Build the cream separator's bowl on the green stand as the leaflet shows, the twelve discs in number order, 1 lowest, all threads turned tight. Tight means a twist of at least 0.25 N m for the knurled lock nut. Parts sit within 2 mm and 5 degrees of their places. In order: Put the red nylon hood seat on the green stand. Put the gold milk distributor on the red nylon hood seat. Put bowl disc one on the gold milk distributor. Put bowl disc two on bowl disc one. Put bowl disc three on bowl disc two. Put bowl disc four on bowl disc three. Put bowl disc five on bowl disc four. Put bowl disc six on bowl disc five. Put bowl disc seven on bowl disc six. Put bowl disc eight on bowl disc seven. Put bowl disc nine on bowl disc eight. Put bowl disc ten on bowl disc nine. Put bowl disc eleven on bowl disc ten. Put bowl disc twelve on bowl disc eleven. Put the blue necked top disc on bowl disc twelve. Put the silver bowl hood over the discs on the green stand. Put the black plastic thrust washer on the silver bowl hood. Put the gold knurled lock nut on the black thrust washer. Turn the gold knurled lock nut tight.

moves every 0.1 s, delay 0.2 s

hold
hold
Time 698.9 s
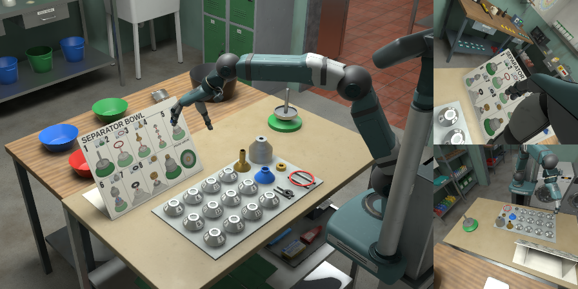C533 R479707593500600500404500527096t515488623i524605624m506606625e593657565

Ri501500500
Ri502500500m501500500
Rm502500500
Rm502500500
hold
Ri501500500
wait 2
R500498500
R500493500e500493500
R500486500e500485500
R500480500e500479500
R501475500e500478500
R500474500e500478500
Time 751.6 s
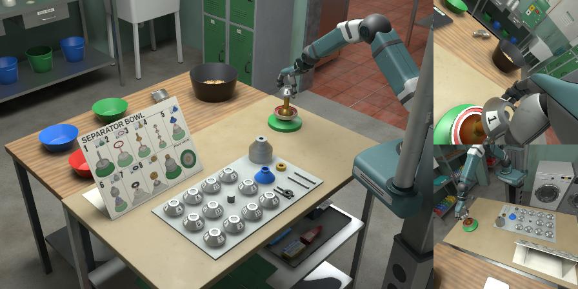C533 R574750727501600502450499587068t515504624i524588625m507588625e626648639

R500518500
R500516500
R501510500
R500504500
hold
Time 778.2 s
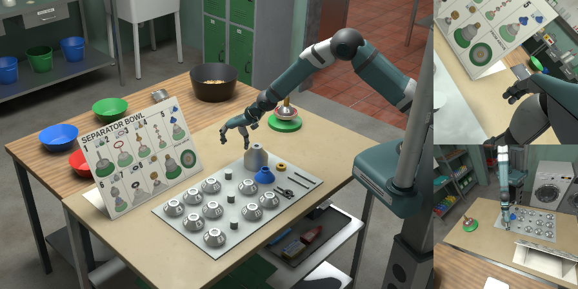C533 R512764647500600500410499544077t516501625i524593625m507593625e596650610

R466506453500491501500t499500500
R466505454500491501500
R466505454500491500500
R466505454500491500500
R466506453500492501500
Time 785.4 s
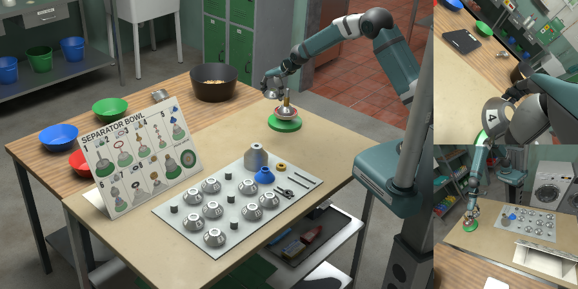C533 R559739708501600502438499579069t515504624i524587625m507588625e623638627

R531504541500508500500
R525504532500506500500
R519503522501504500500
R510501512501502500500
R504500504
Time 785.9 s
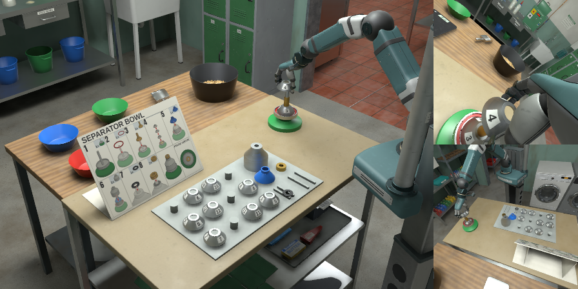C533 R572741725501600502448499586069t515504624i524587625m507588625e627643635

hold
hold
R500512500
R500525500
R500535500
R500537500
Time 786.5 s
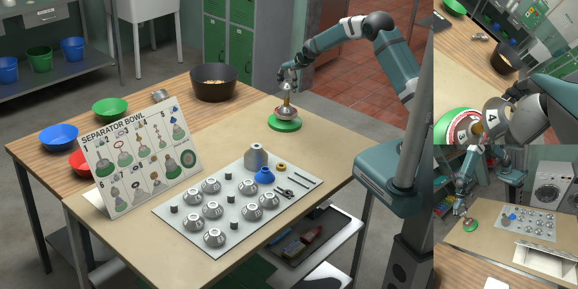C533 R574743727501600503449498586069t515504624i524587625m507588625e627645637

R500531500
R500523500
R500519499
R500516500
R500510500
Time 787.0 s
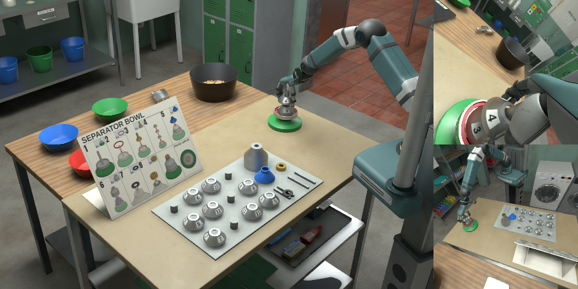C533 R574759727501600502449499586069t515504624i524587625m507588625e624653642

hold
hold
hold
R500500500t499504500
Rt500501500i500499500m500499500
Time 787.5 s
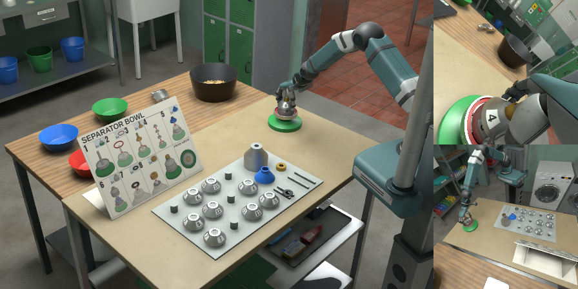C533 R574764727501600503449498586069t516504624i524587625m507588625e624655644

Rt500499500i500501500m500501500
Rt500497500i500504500m500504500
Rt500496500i500505500m500505500
Rt500497500i500505500
Rt500499500
Rt500501500i500501500
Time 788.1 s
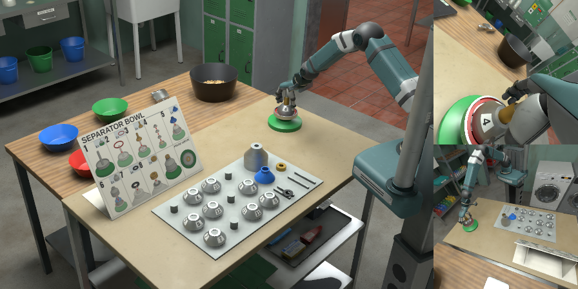C533 R574764727501600503449498586075t515501624i524591625m507591626e624655644

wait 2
R500498500
R500489500
R500479497
R497476482500498500500
R493482465499496500500
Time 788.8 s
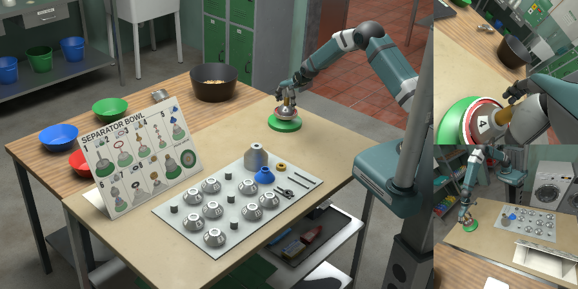C533 R574759727501600503449498586078t515500624i524593625m507593626e624652642

R490491453499494500500
R489499449500494500500
R489503447499493500500
R488503447499493500500
R488504447499492500500
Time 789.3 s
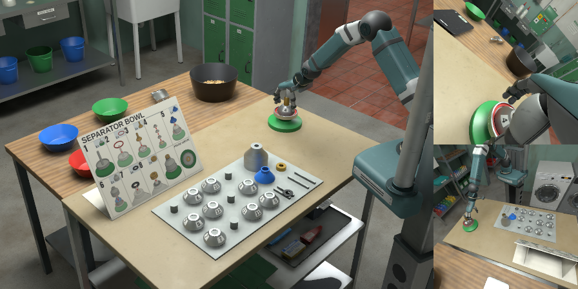C533 R570755706501600503442498581078t515500624i524593625m507593626e624642633

R488505446499492500500
R487505446499492500500
R487505447499491500500
R488506446499491500500
R488506446499491500500
